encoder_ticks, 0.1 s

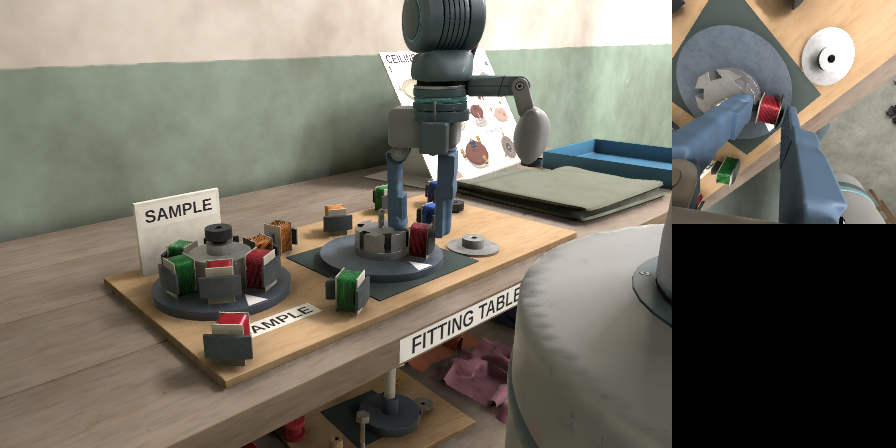R joints 24 36 120 -1 24 -145, 450 -186 66, -1 0 -100, -85 -53 1, 39. Torso joints 250. Camera -17 344 292, 75 -59 -31, -62 -78 -1
2317,2456,3417,2035,2322,402,39,250

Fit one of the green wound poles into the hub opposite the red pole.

2319,2447,3418,2035,2329,400,39,250
